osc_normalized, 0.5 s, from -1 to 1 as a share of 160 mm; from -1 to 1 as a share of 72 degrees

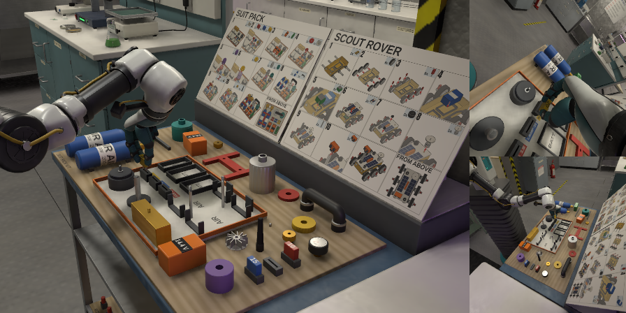R 557 -155 54, 7 -1 -100, 20 98 0, 18, tips 15 31 124, 23 60 125, 6 67 124, -10 43 56, -22 42 51. Base. Camera -161 -941 535, 73 54 -42, 59 -81 0

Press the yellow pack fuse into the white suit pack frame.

[-0.001, -0.002, -0.059, -0.004, -0.003, 0.000, 0.94, 0.000, 0.000, 0.000, 0.000, 0.000, 0.000, 0.000, 0.000, 0.000, 0.000, 0.000, 0.000, 0.000, 0.000, 0.000, 0.000, 0.000, 0.000]
